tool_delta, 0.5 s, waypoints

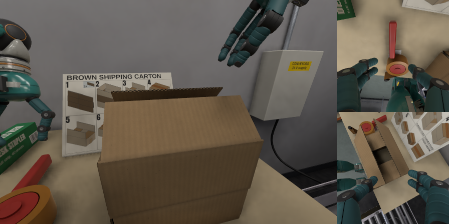R 122 -14 264, -43 89 13, 17 -6 98, 66, tips 0 -42 145, 12 41 147, -12 41 147. L -343 159 264, 11 93 -35, 95 0 32, 66, tips 0 42 145, 12 -40 146, -12 -41 147. Base. Head 0 20. Camera 300, 0 34 94, 100 0 0

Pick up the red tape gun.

R500500500500500500499t500500500i500500500m500499500 L528499602499500497501t500500500i500500500m500500500 B500500500
